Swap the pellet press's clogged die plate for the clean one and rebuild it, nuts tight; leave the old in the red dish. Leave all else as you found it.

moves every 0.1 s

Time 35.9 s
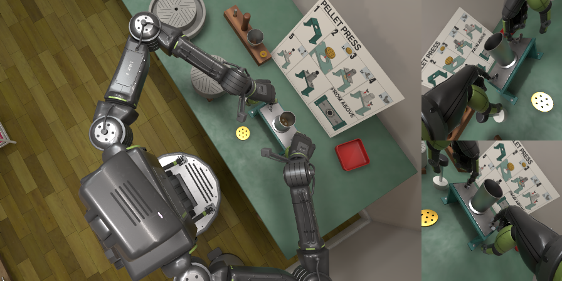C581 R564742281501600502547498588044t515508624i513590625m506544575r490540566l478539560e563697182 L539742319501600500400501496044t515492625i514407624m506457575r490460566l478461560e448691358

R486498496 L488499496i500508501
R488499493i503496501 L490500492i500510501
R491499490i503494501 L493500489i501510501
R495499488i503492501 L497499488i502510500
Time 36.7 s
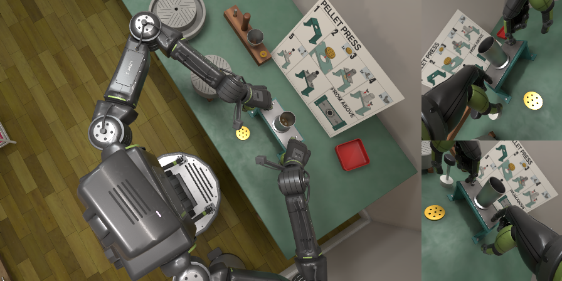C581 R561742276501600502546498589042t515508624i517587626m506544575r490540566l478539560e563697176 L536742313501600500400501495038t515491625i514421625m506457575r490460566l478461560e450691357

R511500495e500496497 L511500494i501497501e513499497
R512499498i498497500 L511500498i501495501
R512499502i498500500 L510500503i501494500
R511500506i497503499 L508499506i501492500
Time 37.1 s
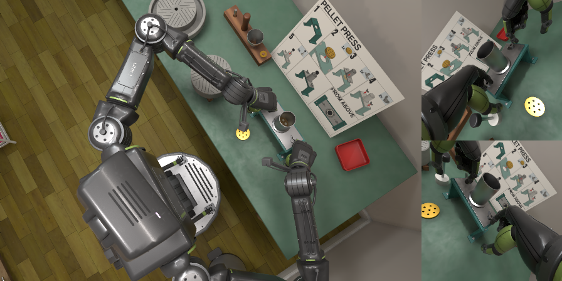C581 R565742275501600502546498589037t515508625i516577626m506544575r490540566l478539560e563696176 L541742312501600500400501495037t515491625i516421626m506457575r490460566l478461560e454690356

R507500508i497505499 L505499509i500491499
R503500510i498508500 L503499513i499490499
R499500511i498509500 L498500514i498492499
R495500511i499510500 L494500514i498495500
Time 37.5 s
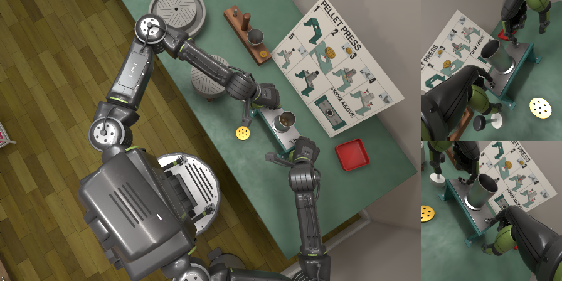C581 R568742279501600502546498589038t515508625i514580625m506544575r490540566l478539560e563696180 L543742315501600500400501496041t515491625i518413625m506457575r490460566l478461560e453691357

R490499509i500509500 L490499512
R487499507i501507500 L487499509i497500500
R485499503 L486499504i497503500
R485499499i502503500 L486499500i497506500
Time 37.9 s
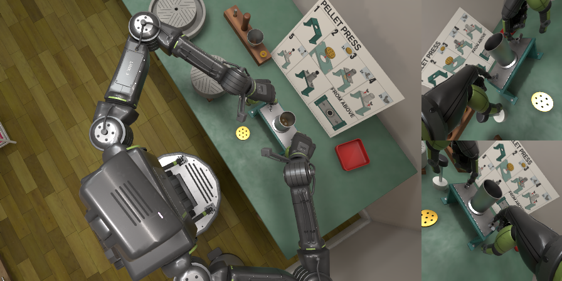C581 R564742281501600502547498588043t515508624i513589625m506544575r490540566l478539560e563697182 L539742319501600500400501496045t515492625i516406625m506457575r490460566l478461560e448691358

R486499496i503500500 L488499496i498509500
R488499493i503497500 L491499493i499511500
R491499490i503494501 L494499490i500511501
R494499488i502492501 L496499488i501510501
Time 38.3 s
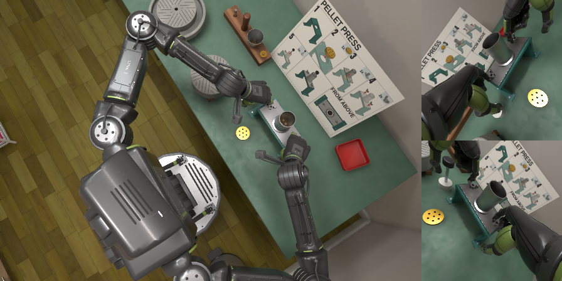C581 R560742279501600502547498588045t515508624i515593625m506544575r490540566l478539560e563697180 L536742317501600500400501495042t515492625i512412625m506457575r490460566l478461560e447691358

R499499488i502490501 L499499487i502508501
R503499489i501489501 L503500487
R507500491i500489500 L506500488i503503500
R510500493i499491500 L509500491i503500500
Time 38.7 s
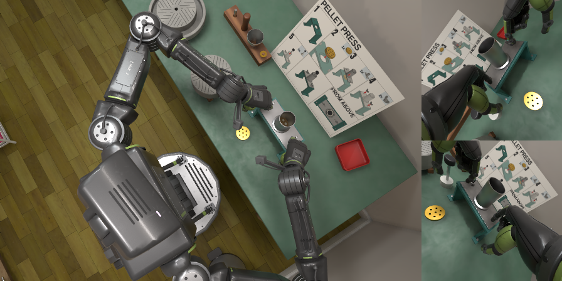C581 R561741276501600502546498589042t515508624i518586626m506544575r490540566l478539560e563697176 L537742313501600500400501495038t515491625i514421625m506457575r490460566l478461560e450691357

R512500495 L511500494i502498500
R512500498i498497500 L511500498i502495500e510498497
R512500501 L509500503i501494500e506498499
R511500505i497502500 L508500506i501492500e503499500
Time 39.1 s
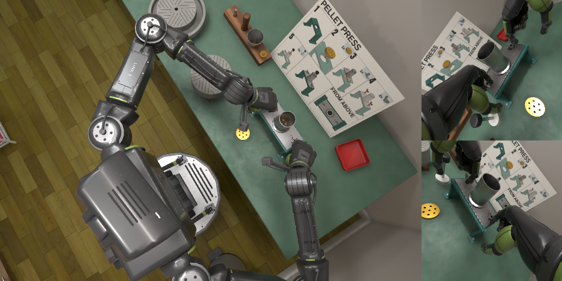C581 R565741275501600502546498589038t515508625i517578625m506544575r490540566l478539560e562696176 L541742312501600500400501495037t515491625i517422625m506457575r490460566l478461560e454690356

R508500508i497505500 L505500509i500491500e500500501
R503500510i497507500 L502500513i499490500e496500502
R499500511i498509500 L498500514i498492500e493501503
R495499511i499510500 L494500513i498494500e490501504
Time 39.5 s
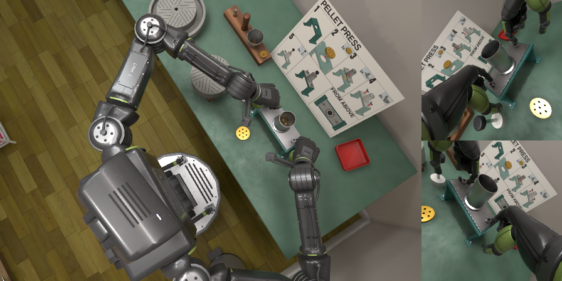C581 R568742278500600502546498589038t515508625i514579626m506544575r490540566l478539560e563697180 L543742315501600500400501496041t515491625i518413625m506457575r490460566l478461560e453690357

R491499509i500510499 L490499511e489499503
R487499507 L487499509i498500500
R485498503i501505499 L486499505i497503500
R485498500i502502500 L486499501i497507500
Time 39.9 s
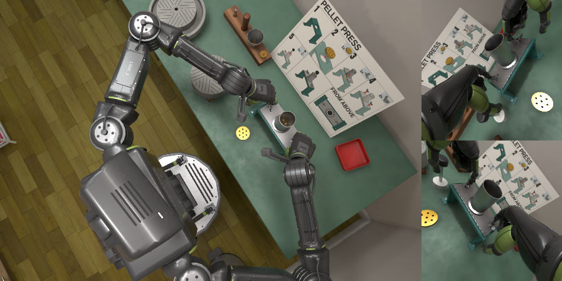C581 R564742281501600502547498588043t515508625i513589624m506544575r490540566l478539560e563697182 L539742318501600500400501496045t515492625i516406625m506457575r490460566l478461560e448690358

R486498496e500497498 L488499496i497510500
R488498492i503497501 L490499493i499511500
R491499490i503494501 L493499490i500511501
R494499489i503492501 L497499488i502510501
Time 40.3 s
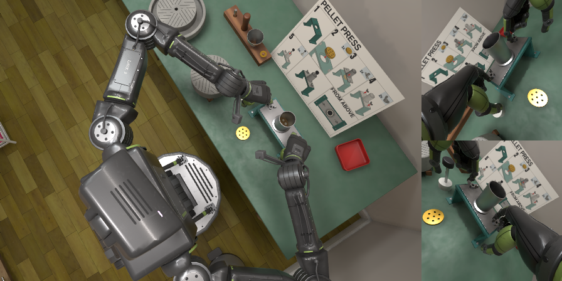C581 R560741279501600502547498589046t515508624i515594624m506544575r490540566l478539560e563696180 L535742317501600500400501495042t515492625i512413625m506457575r490460566l478461560e447690359

R499499488i502490501 L500499487
R504500488i501489501 L503499487
R507500490i499489501 L506499488i503503500
R510500493i499490500 L509500490i503500500
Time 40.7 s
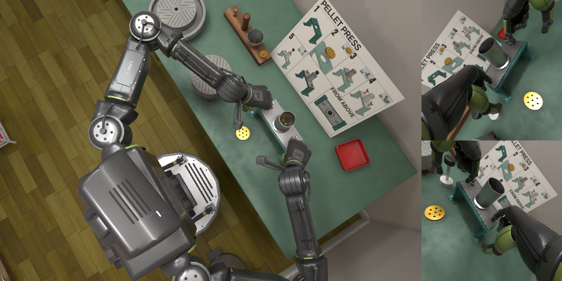C581 R561741276501600502546498589043t515508624i518588625m506544575r490540566l478539560e563696176 L536741313501600500400501495038t515492625i513420625m506457575r490460566l478461560e450690357

R511500496 L510500494i502498500
R512500498i498496500 L511500499i501495500
R511500501i498500500 L509500503i501494500
R509500503i497503500 L507500505i500492500
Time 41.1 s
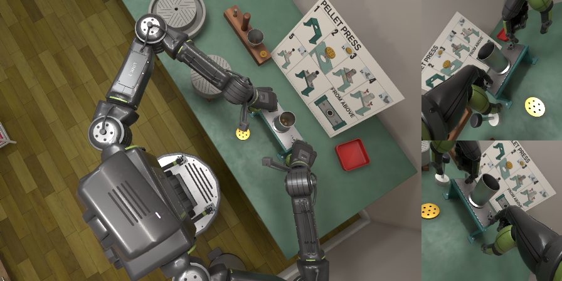C581 R565741275501600502546498589037t515508625i517577626m506544575r490540566l478539560e562696176 L541741312501600500400501495037t515491625i516422625m506457575r490460566l478461560e454691356

R506500505i497505500 L504499506i500491500
R504500505i497507500 L503499507i499490500
R502500504i498508500 Li498491500
Ri499509500 Li498493500
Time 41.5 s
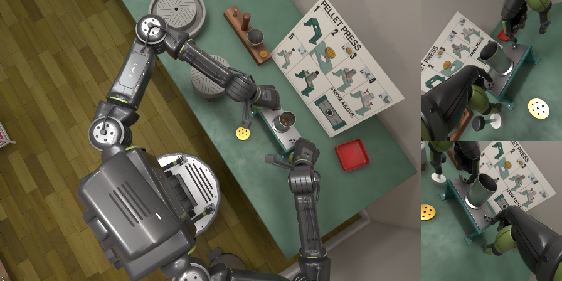C581 R567741277501600502546498589038t515508625i514580626m506544575r490540566l478539560e563696178 L543741313501600500400501496040t515491625i517415626m506457575r490460566l478461560e454691356

Ri499509499 Li498494500
Ri500508499 Li498496499
Ri500507499
Ri501506499 Li498498499
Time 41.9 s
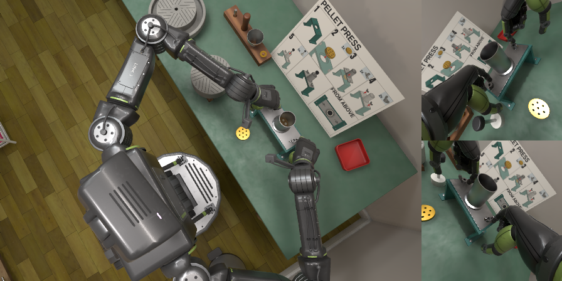C581 R568741277501600502546498589041t515508625i514585625m506544575r490540566l478539560e563696178 L543741313501600500400501496042t515492625i516412625m506457575r490460566l478461560e454691356

hold
R499499502 L499499504i498499500
R500499504i501504500 L499499506
R499499507 L498499508i498500500
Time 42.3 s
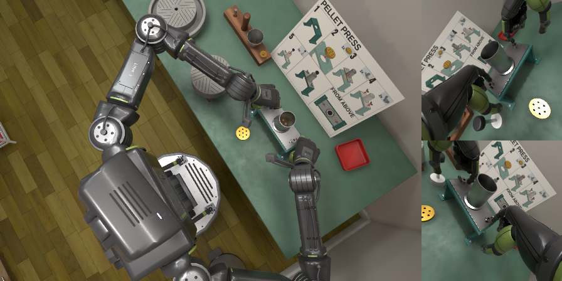C581 R568741277501600502546498589042t515508624i514587625m506544575r490540566l478539560e563696178 L543741314501600500400501496042t515492625i515412625m506457575r490460566l478461560e454691356

R496499509i501502501 L497499509
R493499509 L495499510
R491499507i501500501 L492499510i499501500
R488499505i501500500 L489499508i499503500
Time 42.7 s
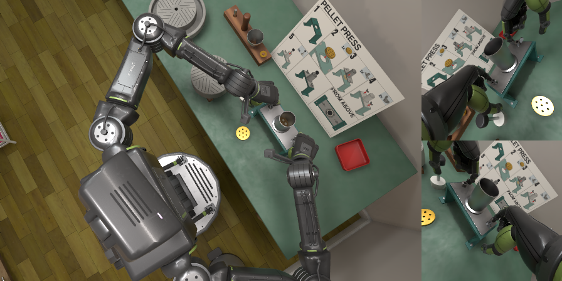C581 R566741281501600502547498588043t515508624i515588626m506544575r490540566l478539560e563697182 L542741317501600500400501496043t515492625i515411625m506457575r490460566l478461560e451691357

R486499503 L488499506
R485499499i501499500 L488499503i499506500
R486499495e500497498 L488499500i500507500e494497502
R489499492i502496500 L489499495i501508500e496496501
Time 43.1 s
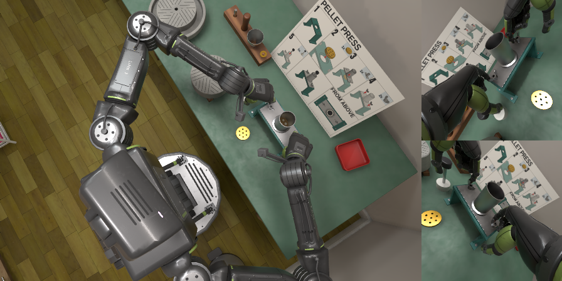C581 R562741281501600502547498588044t515508624i514590625m506544575r490540566l478539560e563696182 L538741319501600500400501495043t515492625i513410625m506457575r490460566l478461560e447690358

R491499490i502494500 L491499493i501508500
R495499488i502492500 L494499491
R500499488i501491500 L497499489
R504499489i500491500 L500498488i502504501
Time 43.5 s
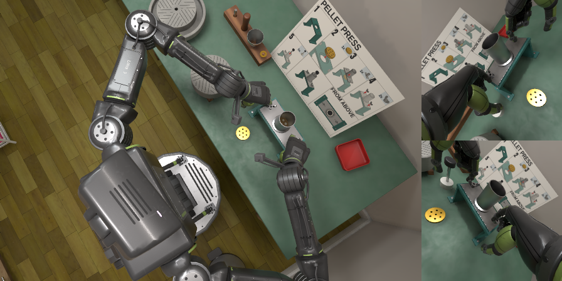C581 R560741277501600502546498589043t515508624i517588625m506544575r490540566l478539560e563696178 L535741316501600500400501495040t515492625i513416625m506457575r490460566l478461560e447690358

R507500490 L502498489
R510500491i499494501 L504499490i502502501
R512500492i498496501 L506499490i502500500
R513500496 L508499491i502498500
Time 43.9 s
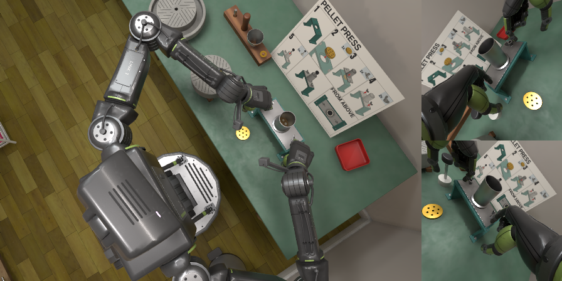C581 R563741274501600502546498589039t515508624i517581626m506544575r490540566l478539560e562696175 L537741312501600500400501495037t515491625i515420626m506457575r490460566l478461560e450690357

R514500501i498500500 L510500493i501496500
R512500506i498503499 L511500498i501494500
R508500510i499504499 L511500502i500493500
R502500512i500504500 L509499505i500493500
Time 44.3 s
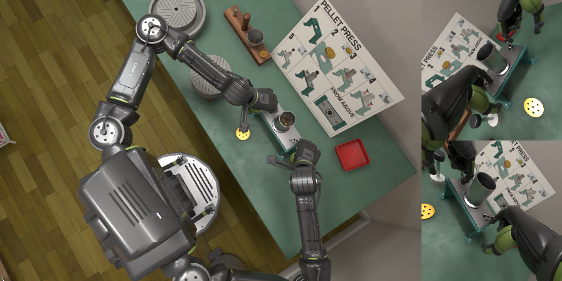C581 R569741277500600501546499589040t515508625i515582625m506544575r490540566l478539560e563696177 L541741311501600500400501495039t515491625i516418626m506457575r490460566l478461560e455690356

R497499512 L506499508i499494500
R493498510 L502499510i499499500
R490498508i500501500 L500499510i499501500
R489499506 L498498509
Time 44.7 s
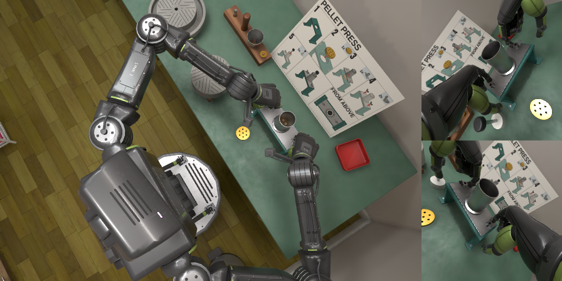C581 R566741281500600501546499589041t515508625i515585626m506544575r490540566l478539560e563696182 L543741315501600500400501495041t515491625i515413626m506457575r490460566l478461560e454691356

R489499503 L496499508
R490499499 L495499507
R492499498 L495499504
R495499498 L496499502
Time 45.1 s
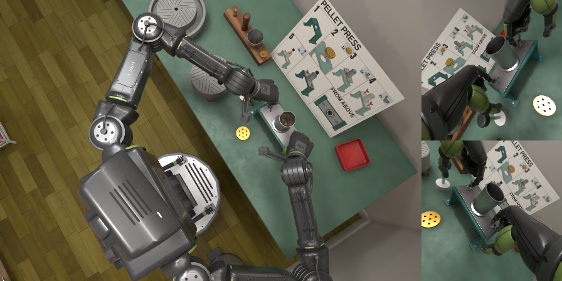C581 R563741282501600501546498589041t515508624i515585626m506544575r490540566l478539560e563697183 L542741318501600500400501495041t515492625i515414626m506457575r490460566l478461560e451691357

L498499500
hold
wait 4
L500499499
hold
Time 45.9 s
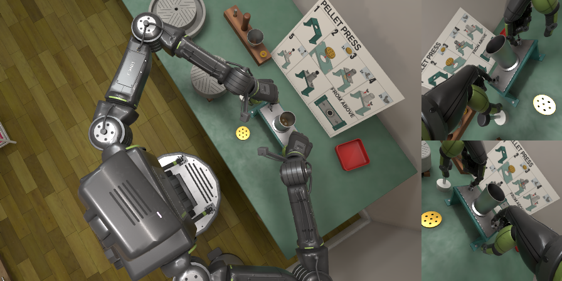C581 R562741282501600501546498589041t515508624i515585626m506544575r490540566l478539560e563697183 L542741318501600500400501495041t515492625i515414626m506457575r490460566l478461560e451691357

hold
L499499499
R500499500 L500498498
R505498504e500496506 L506497496
R511497509 L513497494
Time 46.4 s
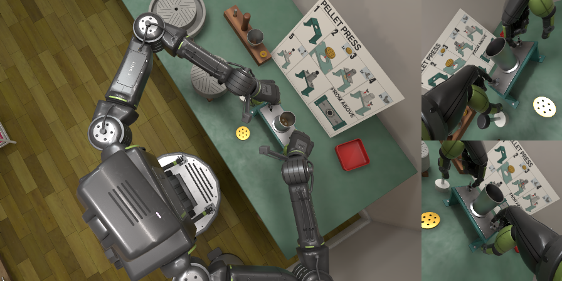C581 R563741283501600501546498589041t515508624i515585626m506544575r490540566l478539560e563696184 L543741318501600500400501495041t515492625i515414626m506457575r490460566l478461560e452690357

R513497511 L516497493501500499500
R512498510 L514498493
R507496506 L508496495500500499500
L502497498
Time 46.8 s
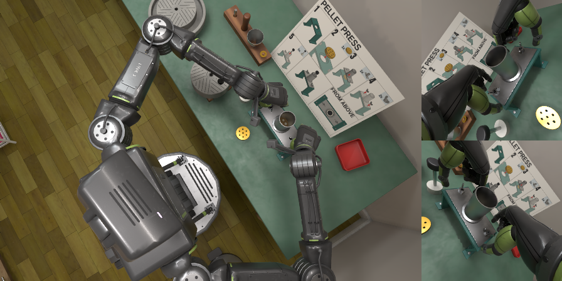C581 R568740287500600501546499589041t515508624i515585626m506544575r490540566l478539560e563695188 L549740315502600500400502495041t515492625i515414626m506457575r490460566l478461560e458690355

hold
hold
hold
Lt500502500i501498500m500500503
Lt500508501i503491501m499496520
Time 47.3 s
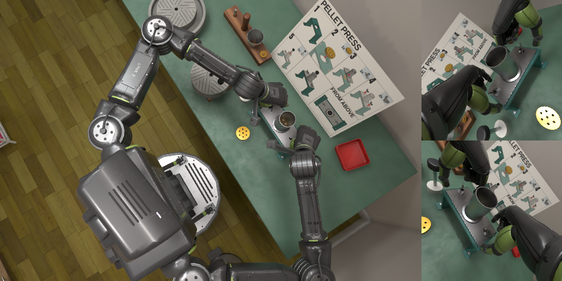C581 R568740287501600502546498589041t515508624i515585626m506544575r490540566l478539560e563695188 L549740315502600500400502495041t515492625i515414626m506457575r490460566l478461560e458690355

Lt500515500i506484500m498474542
Lt500517499i506485499m499450544
Lt500512498i506490498m501443528
Lt500506498m502467508
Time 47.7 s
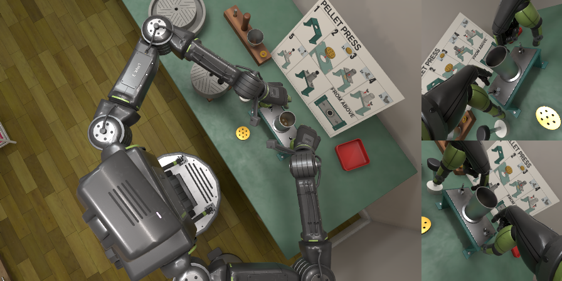C581 R568740287501600502546498589041t515508624i515585626m506544575r490540566l478539560e563695188 L549740315502600500400502495091t515510624i522397625m505411625r490460566l478461560e458690355

Lm501482500
hold
hold
hold
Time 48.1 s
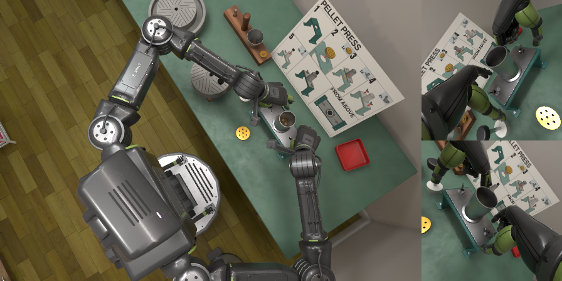C581 R568740287501600502546498589041t515508624i515585626m506544575r490540566l478539560e563695188 L549740315502600500400502495096t515512623i524394624m506393625r490460566l478461560e458690355

hold
Rt500497500i501504500m500500505
Rt500491501i504510501m499502523
Rt500484500i505515500m499525543
Rt500484498i506513499m500557542
